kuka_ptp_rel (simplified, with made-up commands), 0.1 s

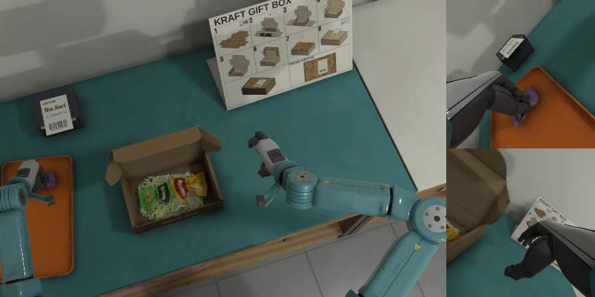R joints 135 60 -115 125 49 -57 84, 596 -220 133, 28 13 -95, 96 -2 28, 62, tips 15 9 125, 21 85 125, 4 85 125. L joints 84 35 -41 54 55 -67 -3, 749 364 22, 0 0 -100, -99 14 0, 0, tips 16 -38 126, 21 -55 126, 3 -51 127. Torso joints 136. Base. Camera 180 9 1338, 36 -12 -93, -30 -95 0

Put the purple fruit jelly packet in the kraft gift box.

R: GRIP(61.9)
L: GRIP(0.0)
L: SET_thumb({thumb_x 1.1, thumb_y -4.9, thumb_z -2.1})
L: SET_index({index_x -0.2, index_y 3.8, index_z -1.0})
L: SET_middle({middle_x -0.2, middle_y 1.8, middle_z -0.7})
